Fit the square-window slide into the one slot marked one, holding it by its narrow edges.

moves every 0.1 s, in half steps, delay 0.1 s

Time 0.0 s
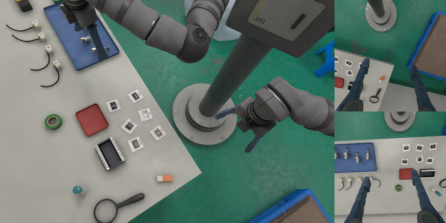C569 R454657367500600500562500422124e529621344 L572671299500600500562500422124e654618286

hold
Re506484499
Re514458497
Re521430497
Re525412501
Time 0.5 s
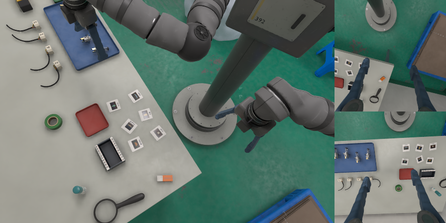C569 R454657367500600500562500422124e529619344 L572671299500600500562500422124e654618286

Re525402506
Re523396512
Re521392520
R500498500e516392527
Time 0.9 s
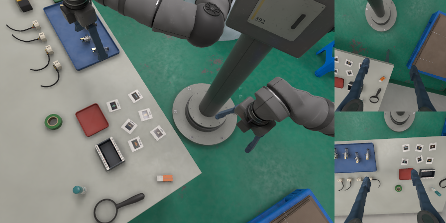C569 R454658367501600500562499422124e533604344 L572671299500600500562500422124e654618286

Re513390536
Re507392545
R501502498500498500460e503396549 L500500500499500502460
R505508492500492500460e502420542 L494502501493504503460
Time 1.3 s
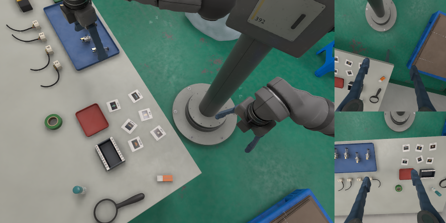C569 R454657367501600500562500422124e535586350 L572671299500600500562500422124e654618286

R511518483500484500460e507452523 L486504503487510506460
R518532471502472501500e516484505 L475508506479518511500
R524544461500462500500 L470510507472522515460
R529550454500456500460 L464512508468526518472
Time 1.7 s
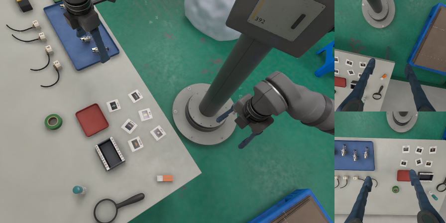C569 R456661364500600500570500428103e536576355 L570672299496600493558496418079e653619286

R531552451500454500475 L463510510467526519500
R533554447499454502500 L461510509467528519500
R534556446500454500500 L461510509466528521500
R535556444500454500500 L463510510466528521500
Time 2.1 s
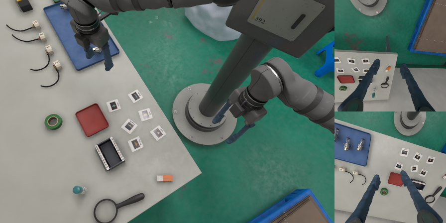C569 R461669356500600500586500449064e540579352 L564674301483596476546486412064e652624286

R535556444500454500500e520516487 L462510512466528521500e492554505
R535554444500454500500e521514489 L462510512464526520500e493558507
R535554444500456500500 L462510512465526518500
R535554444498456499500 L463508510465526518500
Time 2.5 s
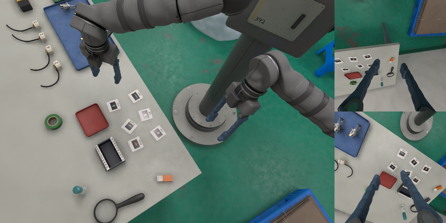C569 R466678347500600501596500472064e543582349 L558676302468587462534473410064e651632287

R535556444498454499500 L463508510467526519500
R535556444497454501500 L463508510467526519500
R534554446499454502500 L462510512467528519500
R533554447499454502500e512520489 L462510512467528519500
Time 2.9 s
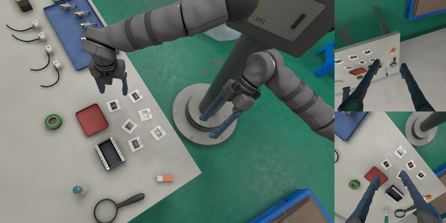C569 R472687338500600500600500498064e546585347 L552677304454575452525459412064e650641288

R532554449500454500500e508520491 L463508514466528521500
R530554453500454500500e503520492 L463508514466528521500
R530554453500454500500 L463506514466528521500
R528554456500454500500 L464508513464528520500
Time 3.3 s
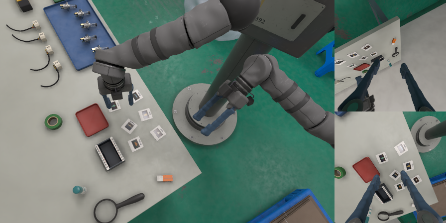C569 R477696330500600500597500524064e548589345 L546679306438559448517445418064e652649290

R524552458498454499500e506532487 L464506513464528520500
R523552463498454499500e505532489 L463508514464528520500
R521550466497454501500e501530491 L463508514467528519500
R518550471499454502500e495524492 L464508515467528519500
